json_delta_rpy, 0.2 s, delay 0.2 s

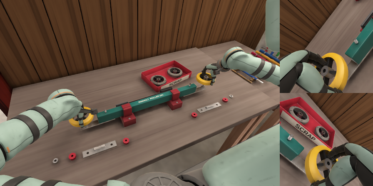R 513 -324 115, -1 -3 -100, 100 -9 -1, 55, tips 12 6 105, 17 73 105, 4 75 106. L 518 321 114, -1 2 -100, -99 14 2, 55, tips 13 -5 105, 18 -72 105, 4 -73 105. Base. Camera 40 282 636, 67 -31 -67, -41 -91 1

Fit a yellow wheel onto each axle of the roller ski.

{"right": {"position": {"x": 0.1, "y": -0.2, "z": -2.5}, "grip": 0.50}, "left": {"position": {"x": 0.4, "y": 0.7, "z": -2.4}, "grip": 0.49}}
